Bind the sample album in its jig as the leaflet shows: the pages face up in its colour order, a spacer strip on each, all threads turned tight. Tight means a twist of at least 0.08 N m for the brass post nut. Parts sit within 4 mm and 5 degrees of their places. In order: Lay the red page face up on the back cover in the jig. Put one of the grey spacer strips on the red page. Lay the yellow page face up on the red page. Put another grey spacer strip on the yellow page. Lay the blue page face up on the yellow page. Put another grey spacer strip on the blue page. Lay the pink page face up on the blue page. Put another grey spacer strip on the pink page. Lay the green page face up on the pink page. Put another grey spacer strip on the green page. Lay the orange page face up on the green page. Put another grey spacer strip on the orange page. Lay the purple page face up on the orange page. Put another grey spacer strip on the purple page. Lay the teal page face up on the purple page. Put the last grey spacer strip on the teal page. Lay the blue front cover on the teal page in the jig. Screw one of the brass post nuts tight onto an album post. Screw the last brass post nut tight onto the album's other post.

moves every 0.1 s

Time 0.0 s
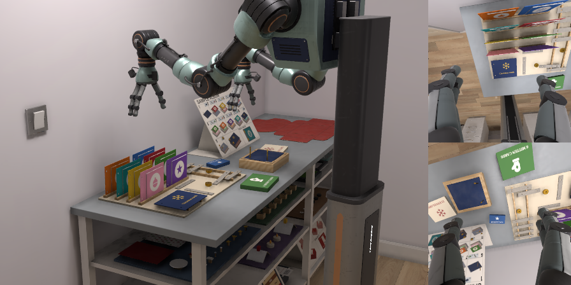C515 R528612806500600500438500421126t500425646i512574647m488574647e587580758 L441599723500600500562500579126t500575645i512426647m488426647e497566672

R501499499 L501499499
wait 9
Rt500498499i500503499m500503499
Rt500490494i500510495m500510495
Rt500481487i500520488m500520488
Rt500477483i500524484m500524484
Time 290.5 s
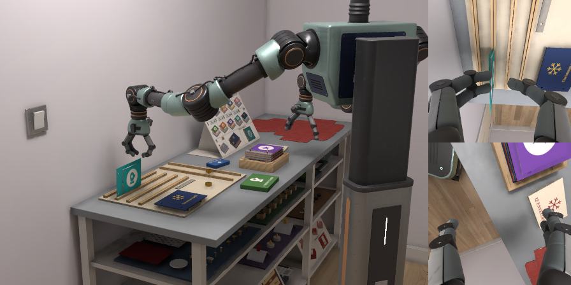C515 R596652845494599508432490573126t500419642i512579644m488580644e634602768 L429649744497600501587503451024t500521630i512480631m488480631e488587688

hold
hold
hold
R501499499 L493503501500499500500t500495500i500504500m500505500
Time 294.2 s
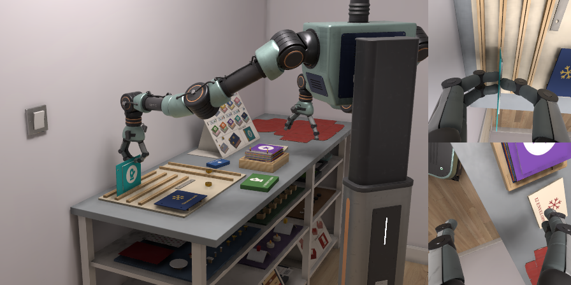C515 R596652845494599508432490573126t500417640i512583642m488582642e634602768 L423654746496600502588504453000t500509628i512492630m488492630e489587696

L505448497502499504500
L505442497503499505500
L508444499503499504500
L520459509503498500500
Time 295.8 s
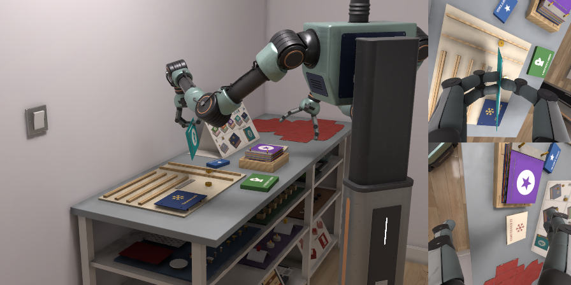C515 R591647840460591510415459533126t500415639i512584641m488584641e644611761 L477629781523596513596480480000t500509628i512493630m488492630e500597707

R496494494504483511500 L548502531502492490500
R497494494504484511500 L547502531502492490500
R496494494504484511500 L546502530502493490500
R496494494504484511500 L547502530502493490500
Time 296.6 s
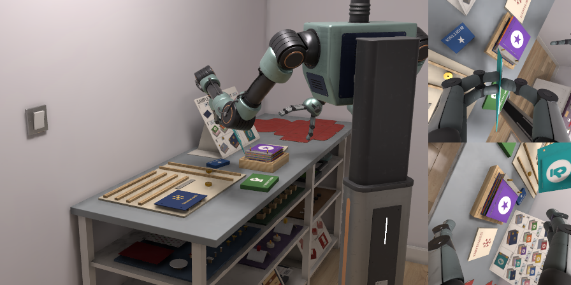C515 R587642835432573494427432488126t500415639i512584641m488584641e653612765 L517632807545586524588453499000t500510628i512493630m488492630e522606724

R495494494504484511500 L547502530502493490500
R495494495504484511500 L547503530502493490500
R496494495504486510500 L547503531502492490500
R497495496503489508500 L546502530502492490500
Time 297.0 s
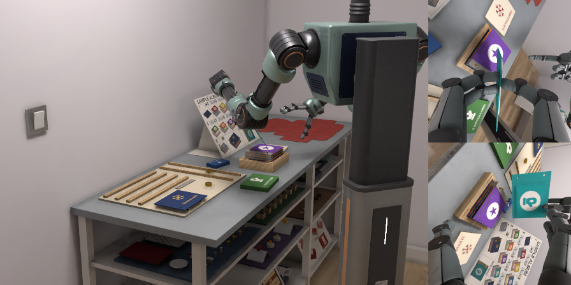C515 R584639833424562480446423467126t500415639i512584641m488584641e654609769 L539633823555577532579440508000t500510628i512493630m488492630e534607731

R498496496502492505500 L547502530502493490500
R499497497501496503500 L545502528502493491500
L541502526502493491500
L533501520501494493500
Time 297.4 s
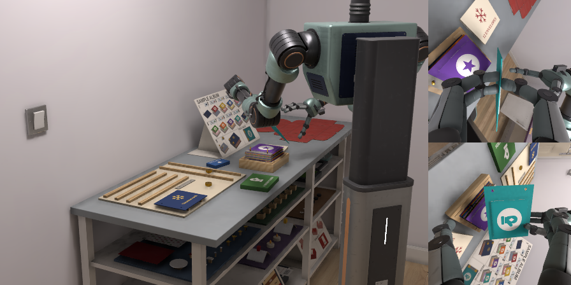C515 R583639832423558475452421462126t500415639i512584641m488584641e654608770 L558635835561568540569429514000t500510628i512493630m488492630e545607736

L523500514501496495500
L511500506
L504500501
hold
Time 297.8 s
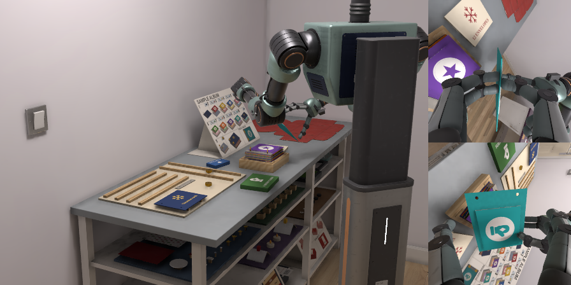C515 R583639832423558476452421462126t500415639i512584641m488584641e654608770 L564635839563565542565426516000t500510628i512493630m488492630e549606738

hold
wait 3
L499499499
R499499499 L498499498
L498499498
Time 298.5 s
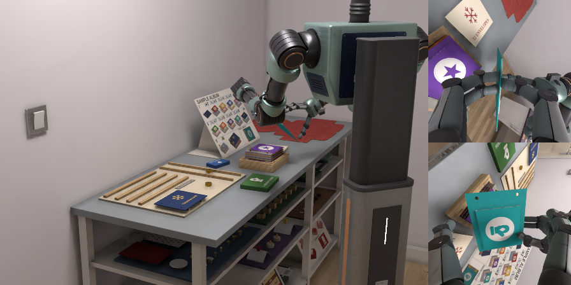C515 R583639832423558476452421462126t500415639i512584641m488584641e654608770 L564635839563565542566426516000t500510628i512493630m488492630e548606738

Lt500495498i500504498m500505497
R500499498 L500499499
hold
R498500498501500499500t500504503i500494503m500495503
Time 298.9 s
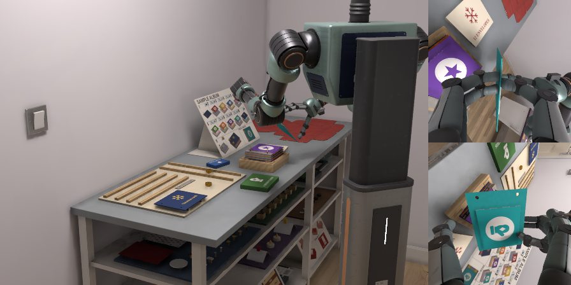C515 R583639832423558476452421462126t500415639i512584641m488584641e654608770 L563635839563565542566426516000t500509629i512492630m488492630e548606738

R495503497502500497500
R490506495503500494500t500505503i500495503
R488509493504501492500t500505503i500497503m500496503
R487508493504501493500i500497502m500496502
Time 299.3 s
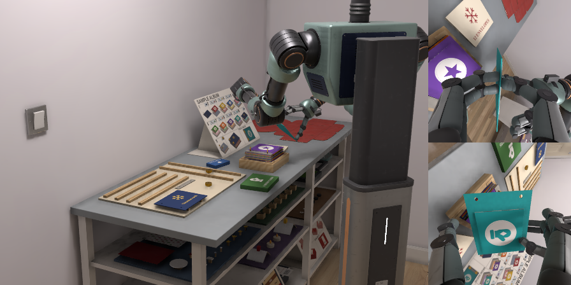C515 R580641831426563477448425460126t500419642i512579644m488579643e650609768 L563635839563565542566426516000t500509629i512492630m488492630e548606738

R490507494503501494500t500503502i500494503m500495503
R494504496502500496500t500503502i500492502m500495502
R497502498t500504501i500494501m500496501 L501499499
Rt500504501i500494500m500496501
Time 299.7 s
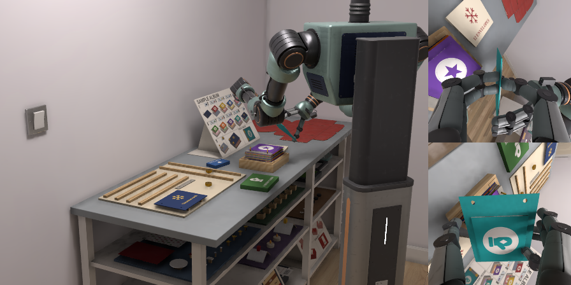C515 R576644829431570480442431457126t500424645i512571647m488573646e646609766 L563635839563565542566426516000t500509629i512492630m488492630e548606738

R501499499t500504500i500495500m500495500
Rt500504500i500495500m500495500
Rt500505500i500495500m500496500
Rt500504500i500495500m500496500
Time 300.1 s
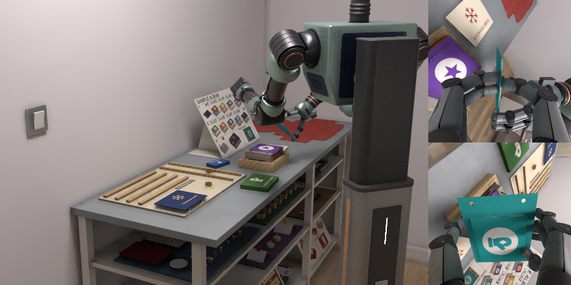C515 R576644829431570480442431457119t500430646i512565647m488567647e646609766 L563635839563565542566426516000t500509629i512492630m488492630e548606738

Rt500502500i500501500m500496500
Rt500499500i500501500m500496500
Rt500502501i500497501m500499500
Rt500508502i500493501m500496501
Rt500513503i500490502m500493502
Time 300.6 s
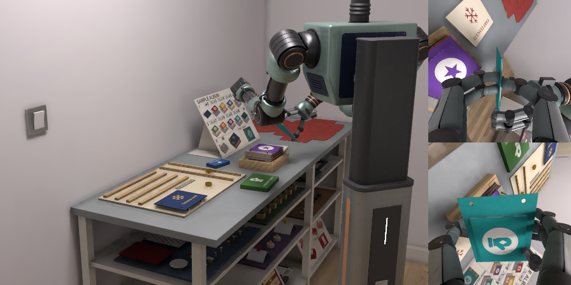C515 R576644829431570480442431457116t500431646i512564647m488565647e646609766 L564635839563565542566426516000t500510629i512492630m488493630e548606738

Rt500513503i500490502m500491502
Rt500513503i500489502m500490502
hold
Rt500513502 Lt500497499i500503499m500503499
L500498498t500499500i500501500m500501500
R503502501500501499500 L499498498t500501500i500499500m500499500
R509509506500503498500 L499498498t500503500i500497500m500497500
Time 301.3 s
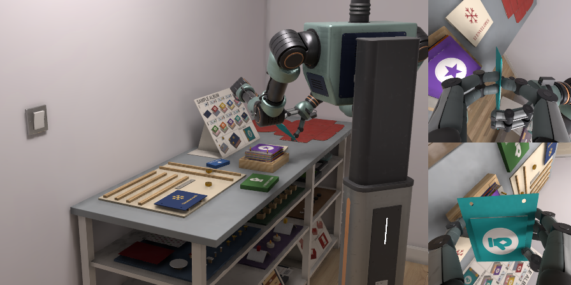C515 R577645830431570481442431458115t500432646i512563647m488564647e646609766 L563635839563565542566426516001t500510630i512492631m488492631e548606738

R513512509499507496500 L497496497t500504499i500496499m500496499
R512508508497512493500 L494491494t500507500i500492500m500492500
R508503505496515490500 L487489488500501501500t500514500i500485500m500485500
R506501504496516489500 L476488480500502502500t500520502i500478503m500478503
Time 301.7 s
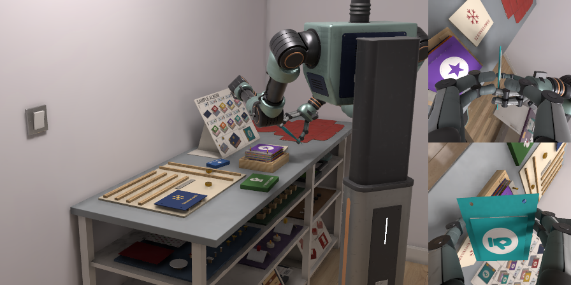C515 R582649833436576488430436470115t500432646i512563647m488564647e647610766 L560632837563565542566427516017t500518629i512484630m488484630e546607736

R506501504496516490500 L466493474499504504500t500520508i500474514m500474514
R506501505496516490500 L461503470498507506500t500520515i500479516m500478516
R506502505496516490500 L460512468498510508500m500487511
R506502506497516489500 L461516467498510508500i500495504
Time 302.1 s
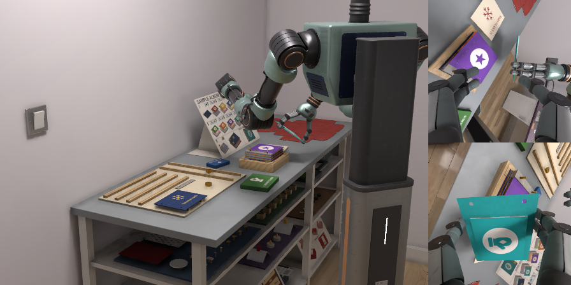C515 R584650836444583496418444489115t500432646i512563647m488564647e645610764 L547633827561570537572431512067t500541641i512457645m488457645e536608731

R507502505497516489500 L461515467498510509500i500499501m500499501
R507501505496516490500 L460515466498510509500
R507501505496515490500 L460515467498510509500t500501500
R507502506496515490500 L460516467498510509500
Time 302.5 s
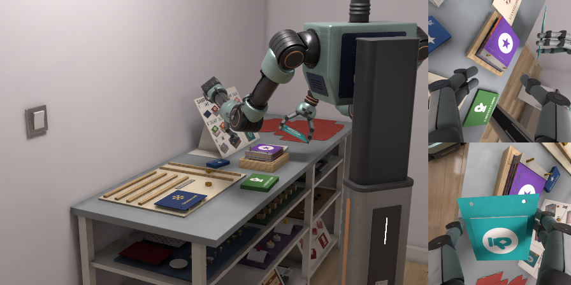C515 R587651839459591503410459514115t500432646i512563647m488564647e641609764 L528640811555579525582443501073t500545645i512455647m488455647e526608724

R507502506496516489500 L460515468498509509500
R507502506496516489500 L460515467498509509500
R506501506496516490500 L460516466498510509500
R507502505496516490500 L461516466498510509500
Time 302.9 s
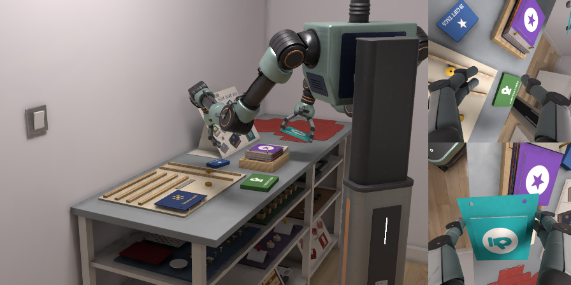C515 R590653842474596504411474537115t500432646i512563647m488564647e638605766 L511647798548586516588453491074t500546646i512455647m488455647e517607717

R507502506496516489500 L460515466498510509500
R507502506496516489500 L460515466497510509500
R507502506497516490500 L460515467497509509500
R507502505497514491500 L462515468498509509500
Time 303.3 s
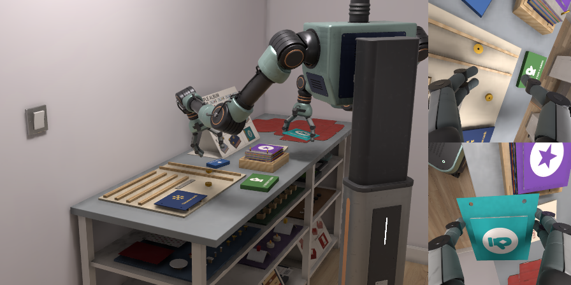C515 R592654844488599503418488556115t500432646i512563647m488564647e634600771 L495654786540591508591462481074t500546646i512455647m488455647e510606711

R507501505497513492500 L461515467498510510500
R505500504498510494500 L461515467498510510500
R504500502499506496500 L460515466498509509500
L461516466498509509500
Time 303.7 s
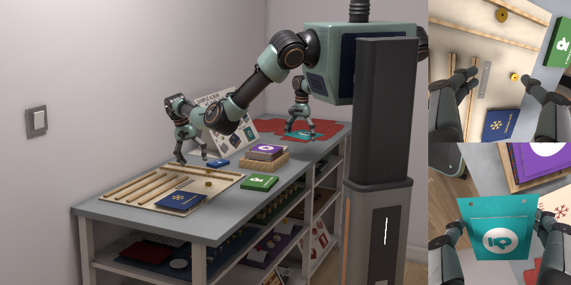C515 R595655846499600500428499569115t500432646i512563647m488564647e633594775 L476661771527596500591475468074t500546646i512455647m488455647e505603704

L462515467498510509500
R502499499500500500500 L465514469499509509500
R502499499 L469511473499508508500
L478508480499506506500
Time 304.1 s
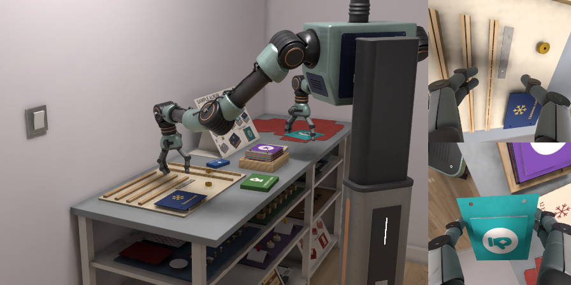C515 R595655846500600500428500570115t500432646i512563647m488564647e633594776 L460668758515599496589484457074t500546646i512455647m488455647e501601698

L486505487499503504500
L495502494499501502500
hold
L501498500
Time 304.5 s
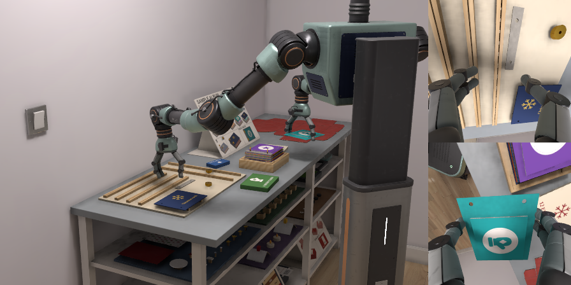C515 R595655846500600500428500570115t500432646i512563647m488564647e633594776 L456670755512599494588487454074t500546646i512455647m488455647e500601697

hold
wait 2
L502498499
L503498499
hold
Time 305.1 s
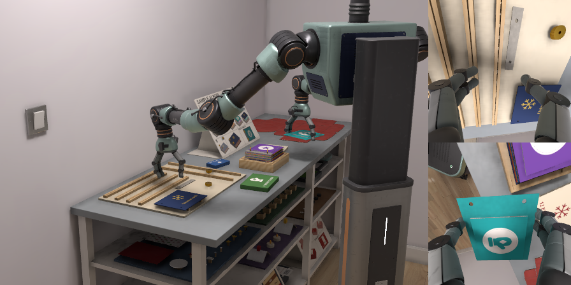C515 R595655846500600500428500570115t500432646i512563647m488564647e633594776 L457669755512599494588487454074t500546646i512455647m488455647e500601697

hold
hold
B500500504
B499500516
B499500534
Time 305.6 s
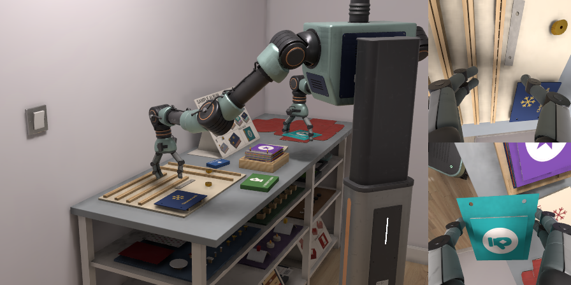C515 R592655846500600500427500568115t500432646i512563647m488564647e631594776 L456669752512599494589487456074t500546646i512455647m488455647e500601695

R501498498 B498499550
B498499561
B497499564
B497499560
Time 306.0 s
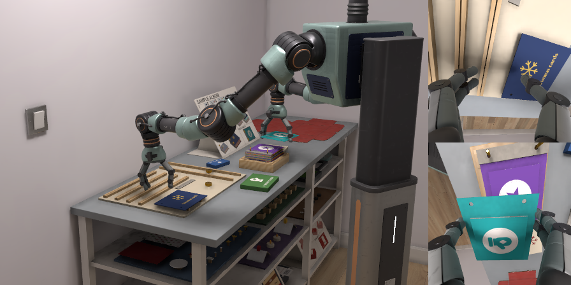C515 R567655839500600500417500556115t500432646i512563647m488564647e618594776 L448670724513599496595487471074t500546646i512455647m488455647e501601675

B498499550
B499500534
B500500516
hold
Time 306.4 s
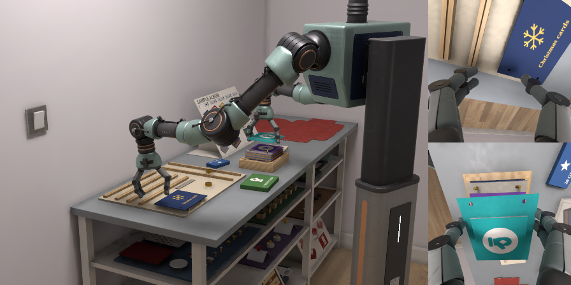C515 R552655832500600500411500546115t500432646i512563647m488564647e609594775 L445669705513599498597487481074t500546646i512455647m488455647e504601662

hold
L502498500
hold
hold
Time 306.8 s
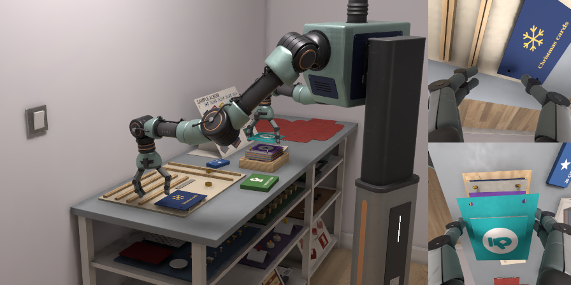C515 R552655832500600500411500547115t500432646i512563647m488564647e609594775 L446669706513599497597487481074t500546646i512455647m488455647e504601662

hold
hold
hold
hold
R501499498 L499498496
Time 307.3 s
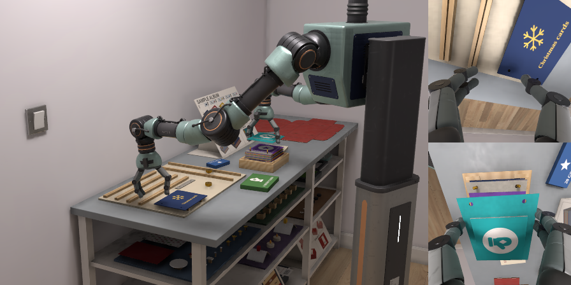C515 R552655832500600500411500547115t500432646i512563647m488564647e609594775 L446669706513599497597487481074t500546646i512455647m488455647e504601662

L497498493
R500499498499499500500
R501499499
R502499500500500500500
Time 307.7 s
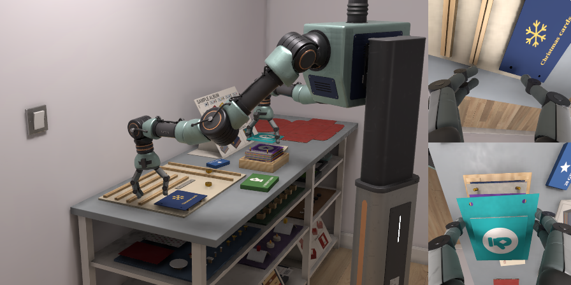C515 R552655831500600499411500546115t500432646i512563647m488564647e608594775 L444669704513599497597487481074t500546646i512455647m488455647e503600661

hold
hold
hold
hold
R499502494501501499500
